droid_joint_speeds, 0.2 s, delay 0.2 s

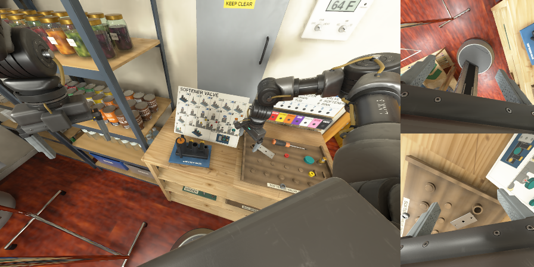R joints 105 56 -124 113 -67 -1 49, 448 -406 969, 0 0 -100, 100 8 0, 104. L joints 150 13 -140 116 -46 46 -165, 436 196 1231, -10 10 -99, 25 -96 -13, 110. Torso joints 819. Head -20 48. Camera 124 -27 1513, 63 -23 -74, -34 -94 0

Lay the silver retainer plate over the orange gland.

[-0.16, 0.39, 0.05, -0.34, 0.04, -0.04, -1.03, 0.06, 0.01, 0.00, 0.00, -0.01, -0.01, 0.02, -0.01, 0.00, -0.006, 0.00, 0.00]
